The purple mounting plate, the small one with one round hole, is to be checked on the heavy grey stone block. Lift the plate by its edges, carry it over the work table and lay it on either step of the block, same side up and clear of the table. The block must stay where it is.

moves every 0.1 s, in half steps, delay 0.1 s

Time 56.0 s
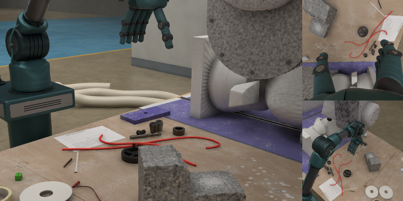C516 R503532506501600501432500574126t500424645i535574647m512574647r488574647l465574647

hold
R499504510t500503500i500496500m500496500r500496500l500496500
R498510524t500504500i500495500m500495500r500495500l500495500
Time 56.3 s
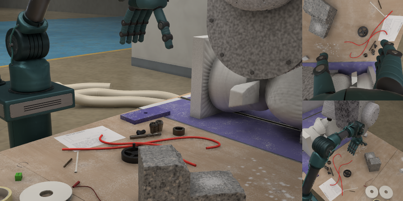C516 R502532507501600501432500574126t500425645i535573647m512573647r488573647l465573647

R497518547t500504500
R495528569t500503501i500499500m500499500r500499500l500499500
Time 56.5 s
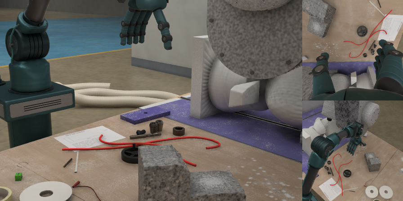C516 R502533510501600501432500574123t500428645i535569647m512569647r488569647l465569647

R493534589t500515504i500495502m500495502r500495502l500495502
R492540599t500501500i500499500m500499500r500499500l500499500
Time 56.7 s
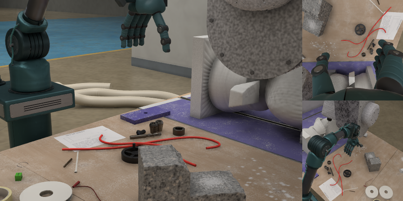C516 R502536517501600501432500574122t500429645i535569647m512569647r488569647l465569647

R492540605500502500500t500507502i500497501m500497501r500497501l500497501
R492542607t500515503i500494501m500494501r500494501l500494501
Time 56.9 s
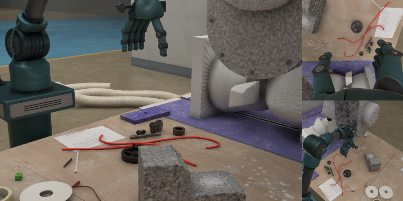C516 R501540528501600500432500574114t500434647i535566648m512566648r488566648l465566648

R492544607t500498498i500502499m500502499r500502499l500502499
R490546605t500504500i500499500m500499500r500499500l500499500
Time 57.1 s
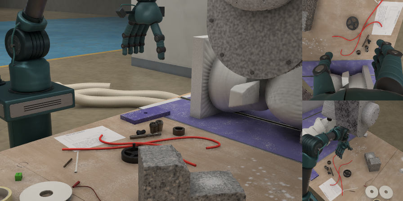C516 R500545538501600500433500574107t500439648i535564648m512564648r488564648l465564648

R490546605t500490496i500504498m500504498r500504498l500504498
R492548603i500503499m500503499r500503499l500503499
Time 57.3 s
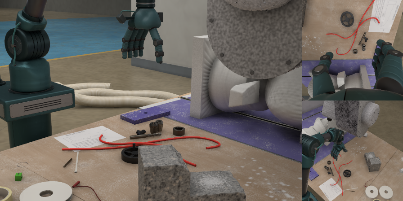C516 R500549549501600500433500574109t500438647i535565648m512565648r488565648l465565648

R492550603500502500500
R492552603
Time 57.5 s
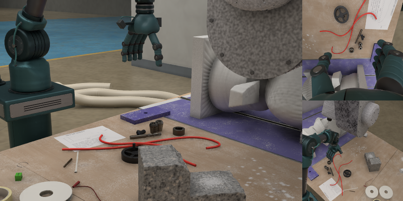C516 R499554560501600500433500574116t500433645i535567647m512567647r488567647l465567647

R492554601
R492556599
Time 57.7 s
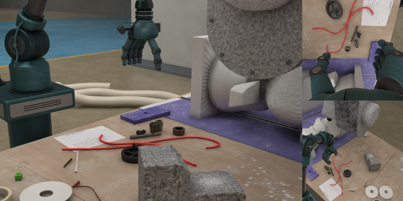C516 R498560570501600500434501575118t500431645i535568647m512568647r488568647l465568647

R492560599
R493562597
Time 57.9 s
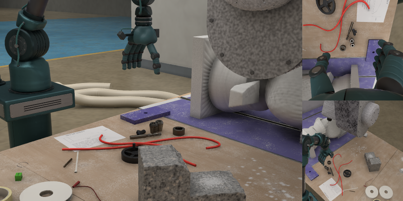C516 R498565580501600500434501575119t500431644i535568647m512568647r488568647l465568647

R493566595502502502500
R491568593
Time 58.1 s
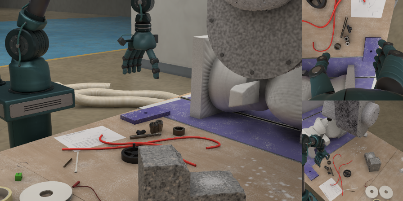C516 R497572590501600500434501575119t500430644i535568647m512568647r488568647l465568647

R491570589
R492574587500500500500
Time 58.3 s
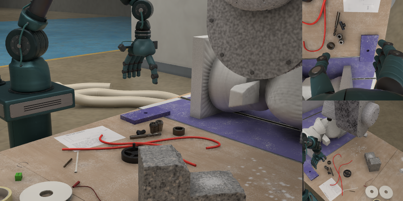C516 R496579599500600500435500576119t500430644i535568647m512568647r488568647l465568647

R494578583
R494582583
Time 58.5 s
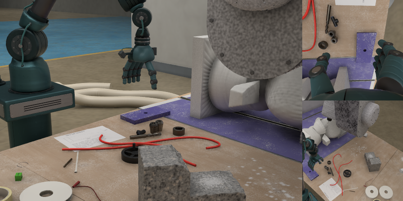C516 R496586608500600500435500576119t500430644i535568647m512568647r488568647l465568647

R495580575
R494574567
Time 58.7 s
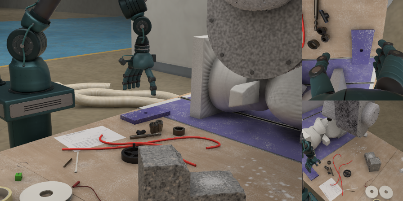C516 R495595616500600500435500576119t500430644i535568647m512568647r488568647l465568647

R495560553
R496542539
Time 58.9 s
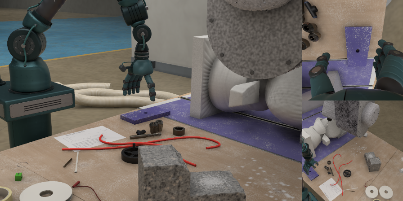C516 R495602622500600500435500576119t500430644i535568647m512568647r488568647l465568647

R498522520
R499510508
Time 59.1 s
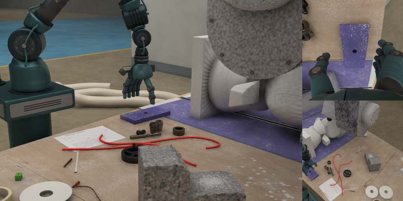C516 R494606626500600500435500576119t500430644i535568647m512568647r488568647l465568647

hold
hold
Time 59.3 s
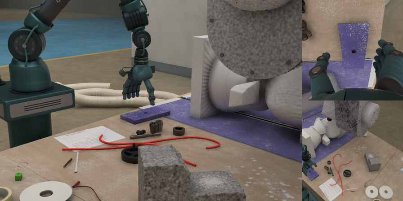C516 R494607626500600500435500576119t500430644i535568647m512568647r488568647l465568647

R502500500
R509510509
R514526519
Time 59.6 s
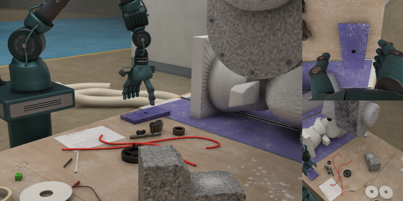C516 R494606626500600500435500576119t500430644i535568647m512568647r488568647l465568647

R519548526500502500500
R521564528
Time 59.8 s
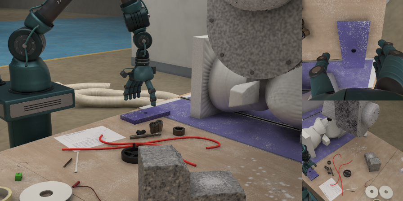C516 R496609628500600500435500576119t500430644i535568647m512568647r488568647l465568647

R516564521
R507556509t500503500i500499500m500499500r500499500l500499500
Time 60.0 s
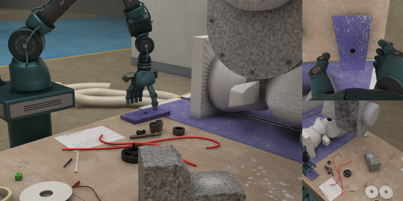C516 R498615631500600500435500576119t500430644i535568647m512568647r488568647l465568647

R500542502t500506500i500495500m500495500r500495500l500495500
R500530500t500509500i500492500m500492500r500492500l500492500
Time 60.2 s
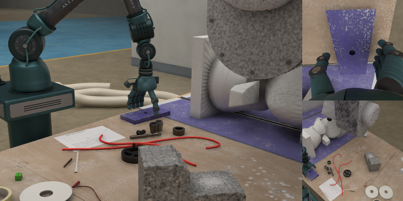C516 R499621632500600500435500576119t500431644i535568647m512568647r488568647l465568647

R500514500t500510500i500490500m500490500r500490500l500490500
R500506500t500508500i500490500m500490500r500490500l500490500
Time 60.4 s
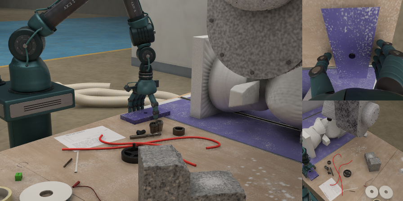C516 R499624632500600500435500576109t500435644i535563647m512563647r488563647l465563647

Rt500506500i500496500m500496500r500496500l500496500
Rt500502500i500496500m500496500r500496500l500496500
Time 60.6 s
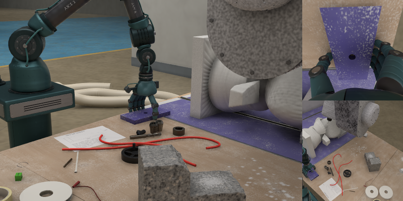C516 R499625632500600500435500576098t500440645i535557647m512557647r488557647l465557647

Rt500496500i500501500m500501500r500501500l500501500
Rt500511502i500495500m500495500r500495500l500495500
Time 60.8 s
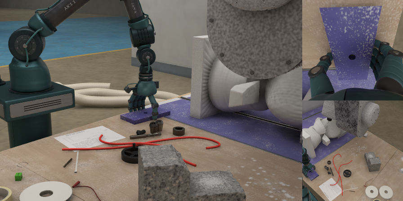C516 R499625632500600500435500576096t500440645i535555647m512555647r488555647l465555647

Rt500527501i500489501m500489501r500489501l500489501
R500494500t500537498i500485500m500485500r500485500l500485500
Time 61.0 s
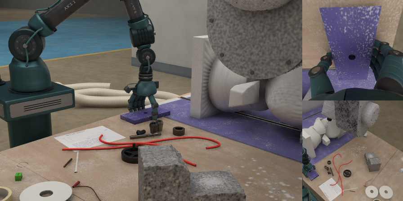C516 R499625632500600500435500576095t500441645i535554647m512554647r488554647l465554647

R500486500
R500472500t500538496i500482500m500482500r500482500l500482500
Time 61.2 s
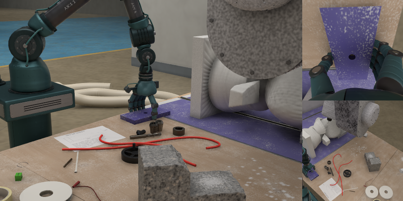C516 R499625632500600500435500576092t500443645i535553647m512553647r488553647l465553647

R500454500
R502440500
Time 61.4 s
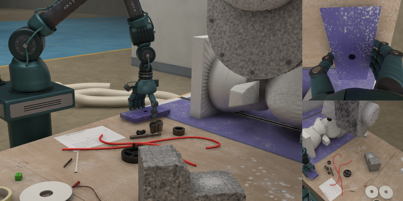C516 R499622632500600500435500576092t500443645i535553647m512553647r488553647l465553647

R502424500
R502430500
